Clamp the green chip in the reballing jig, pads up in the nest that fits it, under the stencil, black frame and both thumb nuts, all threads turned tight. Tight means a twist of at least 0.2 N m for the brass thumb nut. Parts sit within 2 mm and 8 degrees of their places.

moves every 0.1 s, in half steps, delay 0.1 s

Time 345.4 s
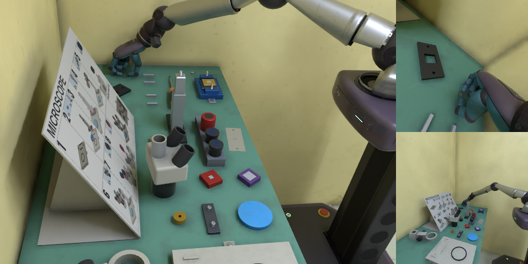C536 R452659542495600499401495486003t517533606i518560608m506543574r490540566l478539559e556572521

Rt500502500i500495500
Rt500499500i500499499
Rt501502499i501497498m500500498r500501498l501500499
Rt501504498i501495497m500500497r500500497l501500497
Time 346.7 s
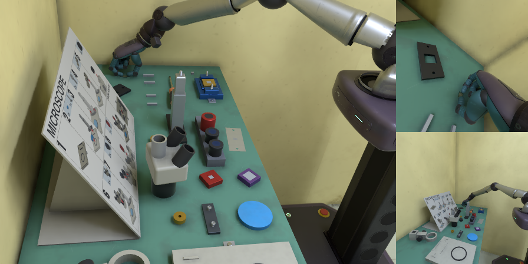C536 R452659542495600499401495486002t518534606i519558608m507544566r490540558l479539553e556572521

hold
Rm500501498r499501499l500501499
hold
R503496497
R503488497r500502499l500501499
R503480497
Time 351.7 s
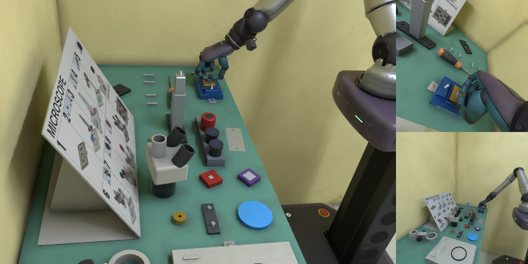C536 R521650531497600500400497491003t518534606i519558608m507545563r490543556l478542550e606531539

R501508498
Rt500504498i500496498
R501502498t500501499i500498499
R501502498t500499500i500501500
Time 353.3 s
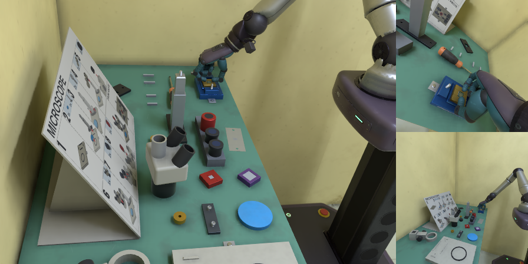C536 R521652531497600500400497491004t518533605i518562605m507543570r490540562l479540556e605533540

Rt499496502r500500504l500500502
hold
Rt500497501l500500502
hold
R501498498t500497501
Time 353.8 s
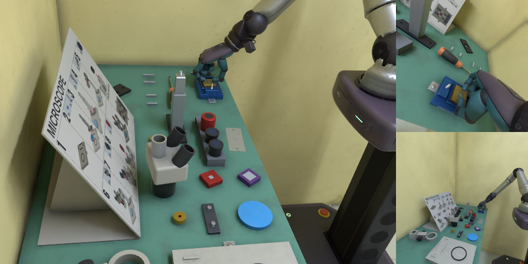C536 R521651531497600500400497491009t517529606i518565607m507543574r490540566l479540559e605532540

R501494498l500499501
R509492508
R524494522
R530498530t500501500
R525502523
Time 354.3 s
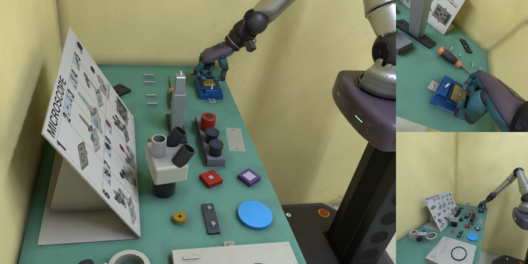C536 R522651532497600500400497491012t517527607i517565608m507543574r490540566l478539560e608532541

R514504511
R504504501
hold
R501502496
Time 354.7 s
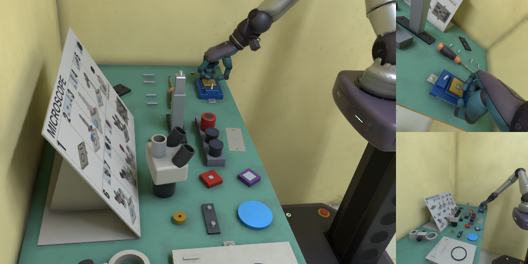C536 R524651535497600500400497491011t517528607i518565607m507543574r490540566l478539560e610533542

R503502493
R503500490
R503500490
R503500490i500500501
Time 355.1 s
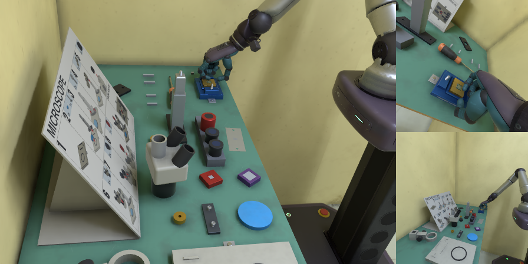C536 R525652534497600500400497491011t517528607i518565607m507543574r490540566l478539560e610533542

R502500491
R502500491
R502498491
R502494494
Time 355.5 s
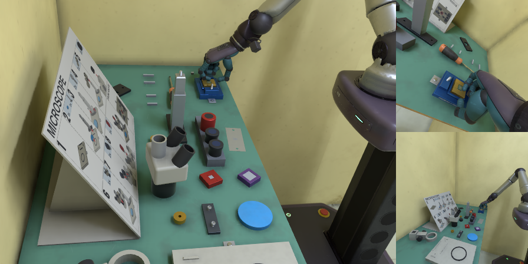C536 R525652533497600500400497491010t517529607i518564607m507543574r490540566l478539560e609533542

R493492492
R476494491
R470498489
R476500491
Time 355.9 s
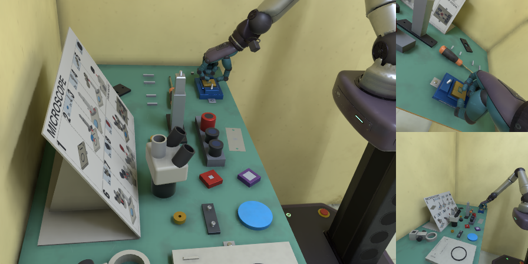C536 R522651531497600500400497491010t517529607i518565608m507543574r490540566l478539560e607532540

hold
hold
hold
R501496498
R501492498t499494500i499506500
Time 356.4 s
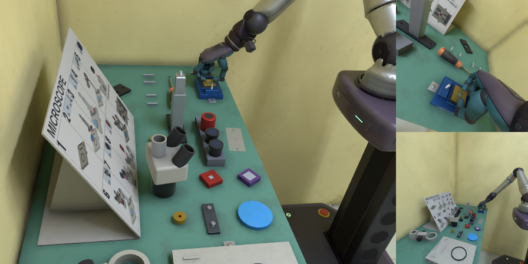C536 R521651531497600500400497491010t517529607i518565608m507543574r490540566l478539560e605532540

R503482493t498486502i498514501
R507474482i498513501
R514468460500498500500t499492501
R522466435
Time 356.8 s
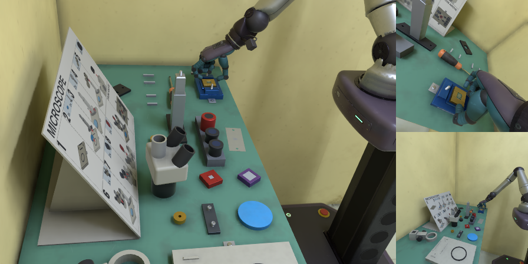C536 R521648529497600500400497491030t515515609i516578609m507543574r490540566l478539560e606529537

R533470406501496498500
R540478381
R547488366501494498500e496468463
R549498360501494498500e487480472
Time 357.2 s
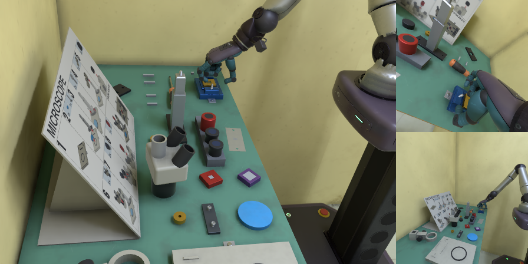C536 R527644512498600500401498489031t515515608i516579609m507543574r490540566l478539560e607523531

R549510360501494498500e471494482
R548520361e456508488
R544532376501496498500e442524499
R537538394501496498500e432538507
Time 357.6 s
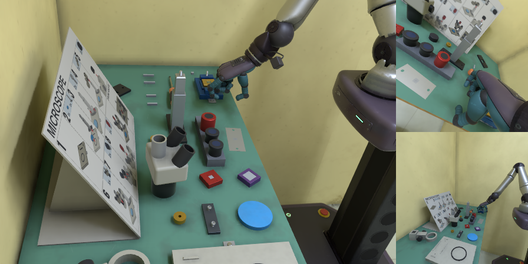C536 R534646490498600501401499486031t515515608i516579609m507543574r490540566l478539560e601523528

R529544420e433548516
R520544444501498498500e440554521
R514540467e452548521
R508530483
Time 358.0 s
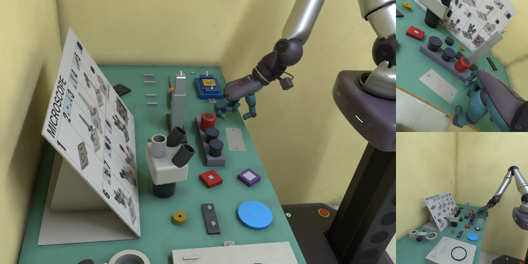C536 R538653480499600502401500485031t515515608i516579609m507543574r490540566l478539560e592531531

R505518494
R503508497
hold
hold
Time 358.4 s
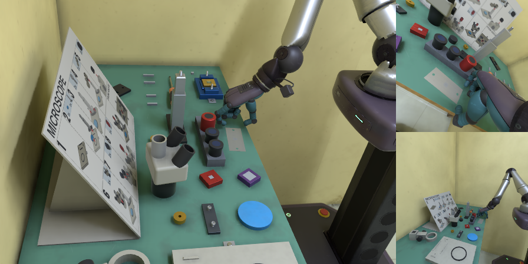C536 R539656479499600502401500485031t515515608i516579609m507543574r490540566l478539560e589533532

hold
R500508497
R498516496
R498522496
R500522497
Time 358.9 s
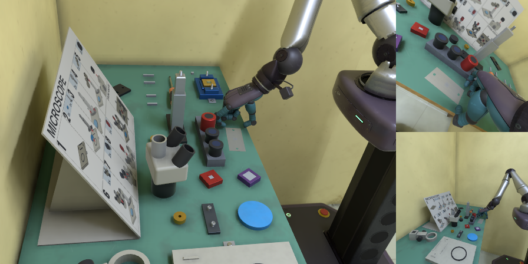C536 R538658478499600502401500485031t515515608i516579609m507543574r490540566l478539560e587536533

R501516498
R501510498
R501510498
Rt501505499i501495499
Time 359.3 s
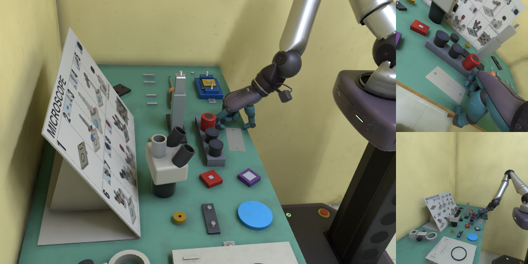C536 R538659478499600502401499485031t515515607i516579608m507543574r490540566l478539560e586537534

R501510498
hold
Rt502505499i501495500
Rt502506500
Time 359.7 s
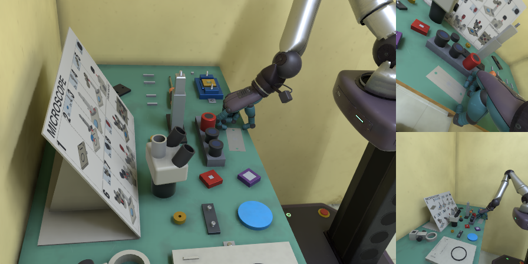C536 R538659478500600502401500485026t515518606i517575607m507543574r490540566l478539560e586538534

Ri500495501
Rt500500501i499500501
Rt500502500i500498500m500500499l501500499
Rt501505499i501496499m500500497r500500497l501500497
Ri501495499
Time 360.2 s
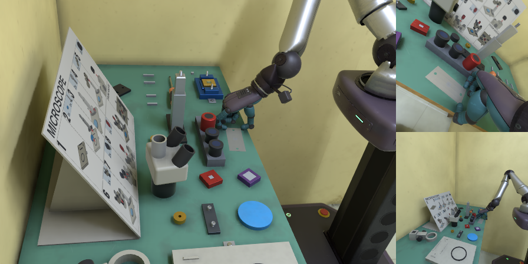C536 R538660478499600502401499485024t516519606i517574607m507543573r490540565l479539559e586538534

Rm500500497r500500497l501500497
Rm500500497r500500497l501501497
Rm500500497
Rm500500497r500500497l500500498
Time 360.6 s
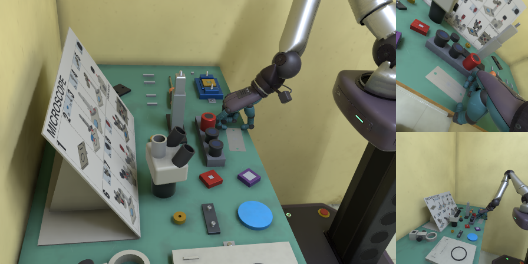C536 R538660478499600502401500485024t516519606i517574607m507543569r490540561l479540555e586538534

Rm500500497r500500497l500500498
hold
Rm500500497r500501498l500501498
hold
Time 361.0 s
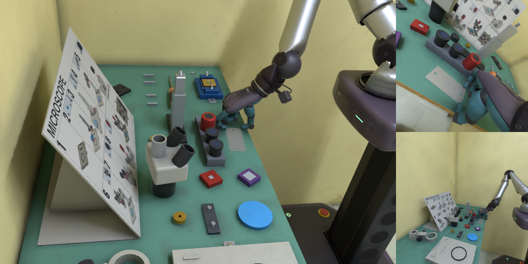C536 R538660478499600502401500485024t516519606i517574607m507543566r491540558l479540553e586538534

hold
R501502498m500501498r499501499l500501499
R501502506
R499502517
R497502529t500505499m500501500r500501499l500501499
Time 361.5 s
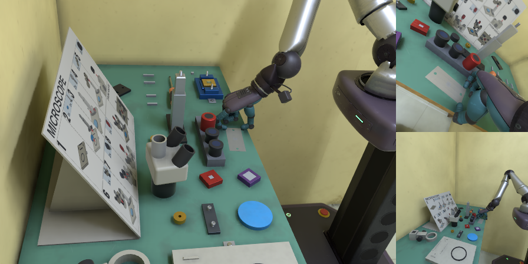C536 R538659479499600502401500485024t517519606i517574607m507544563r490542557l478541551e586538534

R497502539
R496502543e531500520
R496502543e531500520
R496502543e529500518
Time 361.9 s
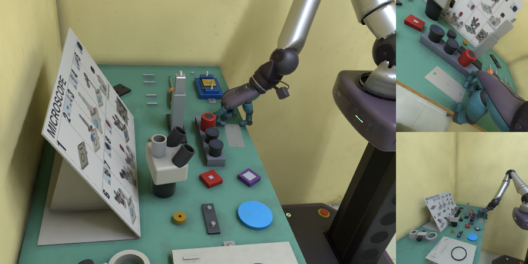C536 R537659484499600502401500485025t517520606i517574607m507545563r490542556l478542551e590537536

R497502542e526498516
R496502543e526498516
R496502543e524498514
R496502543e526500513
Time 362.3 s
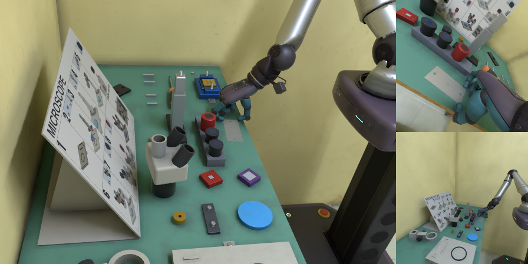C536 R536659491499600502401500485025t517520606i517574607m507545563r490542556l478542551e594536538

R494502542e524500512
R494502542e524500512
R496502543e522500510
R496502543e521500512
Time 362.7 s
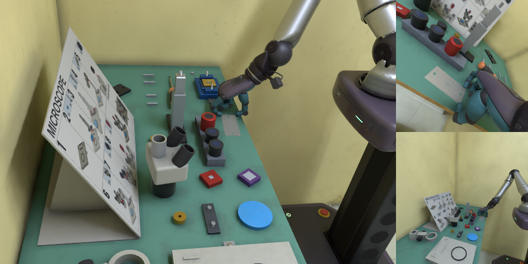C536 R535659497499600502401500485025t517520606i517574607m507545563r490542556l478542551e598536540

R496502543
R497502536t500502500i500497500
R498500524t501500500i500499500
Rt498498501i500502500
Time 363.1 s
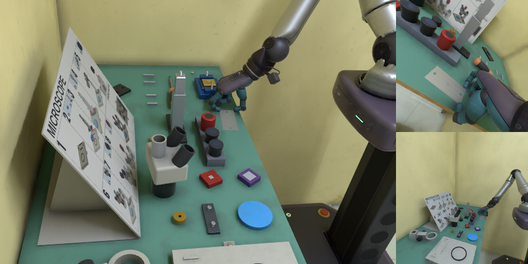C536 R535659502499600502401500485025t517519606i517574607m507545563r490542556l478542551e601536541

Rt499495502i500505501
hold
Ri499503501
Rt499496502
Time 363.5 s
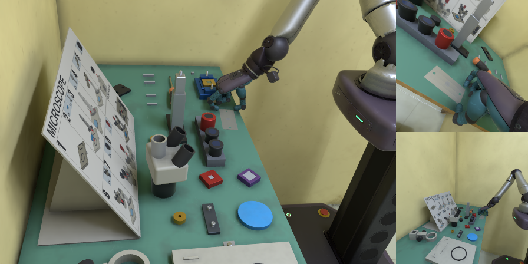C536 R534659503500600502401500485029t516517607i516578608m507545563r490542556l478542551e601535541

Ri499501500
Rt499496502
Rt499495502
hold
Rt499494502
R503502503
R503498503t499494502
R503490497i501499499
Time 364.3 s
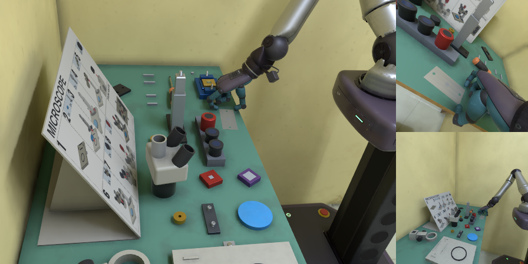C536 R534659503500600502401500485031t516515608i516578608m507545563r490542556l478542551e601535540

R503480490500498500500
R503476471500494500500
R503480451500490500500t500502499i499501501m500499504r500500503l500498503
R505490440499490502500t501504498m500500506r500499504
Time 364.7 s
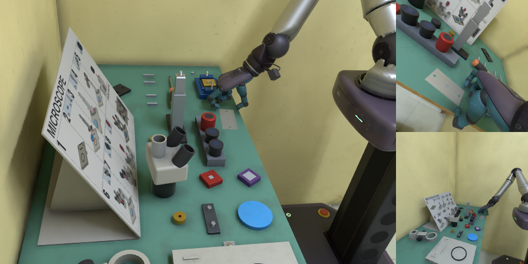C536 R535656498500600502402500482034t515512609i516578607m507544565r490542558l478541552e601532537

R504496444499490502500m500500506r500497504l501498506
R503500458m500500506r500499505l500500504
R502500476500496500500m500499505l500500502
Rr500500504l500500502
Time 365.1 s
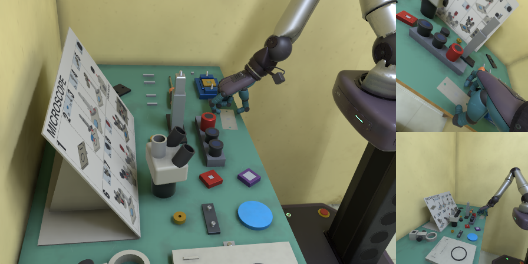C536 R535656492499600501402500478031t516515608i516579608m507544572r490541563l478540557e597532536

Rm500500502r500500502
Rr500500502
R503498500l501500501
R503500500
R503508497500498500500l500500501
R504516495
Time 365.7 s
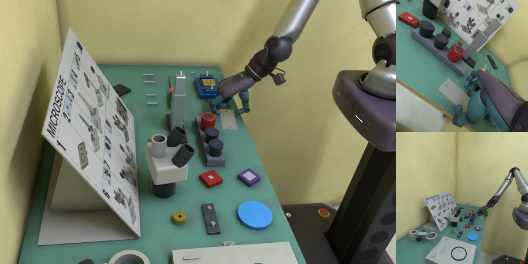C536 R535656492499600502402500478031t516515608i516579608m507544574r490541566l479540559e597532536

R503522497l500499501
R503522497500498500500
R501518498e493526518
R501512498
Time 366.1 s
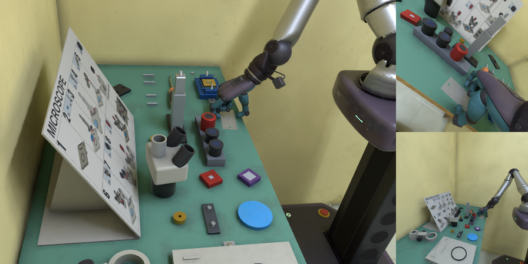C536 R535659491500600502403500477031t516515608i516579608m507544574r490541566l478539560e595535538

Rt500504499i500495500
Ri501495500
R500510500t501504499
Rt501505500i501495501
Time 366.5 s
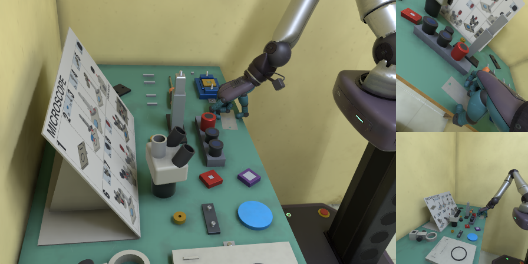C536 R535659491499600502403500477027t516518606i516576607m507544574r490541566l478539560e595536539

hold
hold
Rt500499500i500500501
Rt500502500i500497500m500499499r500500499l501501499
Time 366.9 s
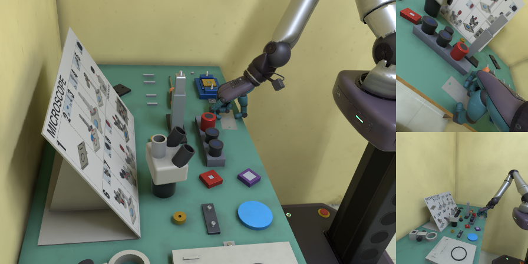C536 R535659491499600502403499477025t516520606i517575607m507544574r490541566l478539560e595537539

Rt500504499i500495499m500500497r500500497l501500497
Rl501500497
Ri501495500m500500497r500500497l501500497
Rm500500497r500500497l501500497
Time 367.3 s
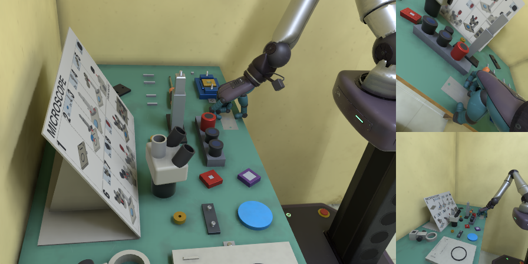C536 R535660491499600502403500477024t516520606i517574606m507544571r490540563l479539557e595537539

Rm500500497
Rt500505500m500500497r500500497l500500498
hold
Rm500500497r500501497l500501498
hold
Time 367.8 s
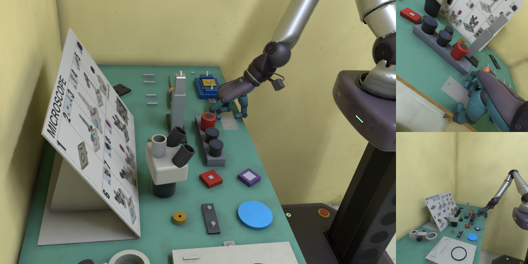C536 R535660491499600502403500477024t516520606i517574606m507544567r490540559l479539554e595537539

Rm500500497
Rm500501498r499501499l500501499
hold
R504506498
R504498498m500500499r500501499l500501499
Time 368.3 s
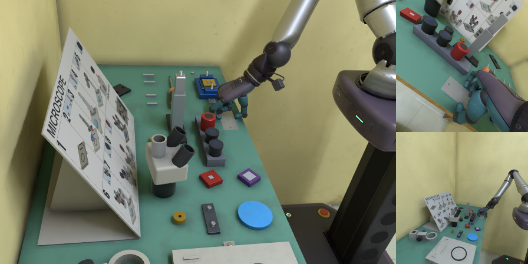C536 R535660491499600502403500477025t516520606i517574607m507545563r490542557l479541552e595537539

R504490498
R504480498
R503470500t501505499i501493499r500501499
R503462500t501506498
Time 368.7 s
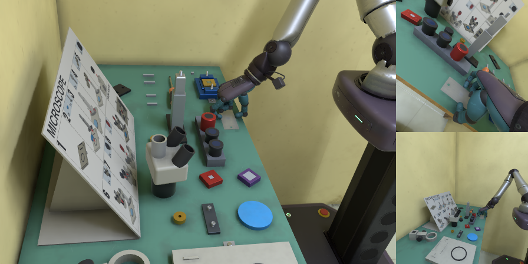C536 R535657491500600502403500477024t516520607i517574608m507545563r490543556l478542551e596534537

R500462500
R492472501
R480484502497498500500t500504500i500497499
R462494505496496502500t500500501i500497501m500499512r500497510l501497509
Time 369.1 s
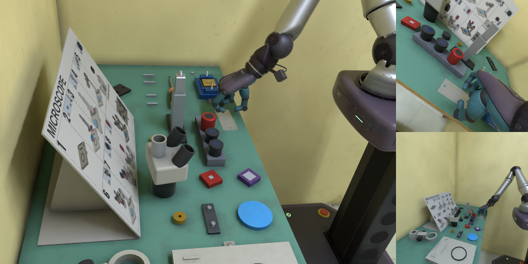C536 R534653491499600501403500477014t517527605i518567606m507545563r490543556l478542551e598528533

R457498506494496501500t500500501i500497501
R468498505t501502501i500497501
R483498502i500496501r500500503
Rt500504500i500496500
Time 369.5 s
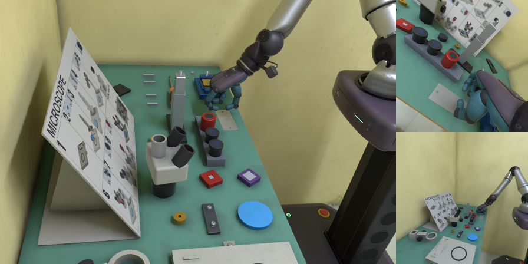C536 R528652492499600499403499475010t517529606i518563608m507544574r490540566l479539560e596529533

Rt500504500i501495500
Ri501495500
Rt500503500i500495500
Rt499491500i498513500
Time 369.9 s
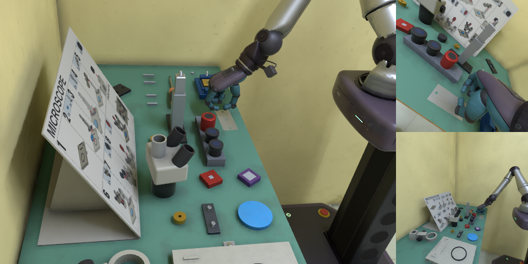C536 R528652492499600499403499475003t517533606i519557608m507544574r490540566l479539560e596529533

R503498500t498484502i497521500
R503496500i498519500
R503494500t499491501
R501494498
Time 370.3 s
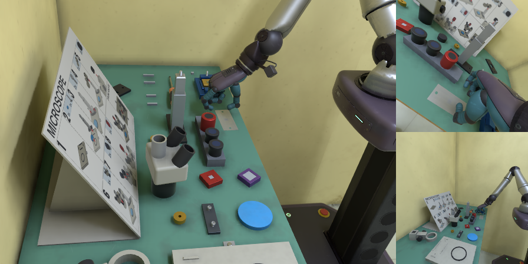C536 R528652492499600499403499475029t516517608i516578608m507544574r490540566l479539560e596529533

R501494498
hold
hold
hold
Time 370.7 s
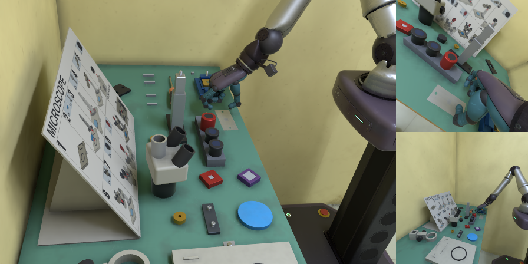C536 R528651492499600499403499475030t516516608i516579608m507544574r490540566l479539560e597528532

R512496507503496500500t500499500i500501501
R523496513504490501500
R529512515504488501500
R526530513503490500500
R517534508
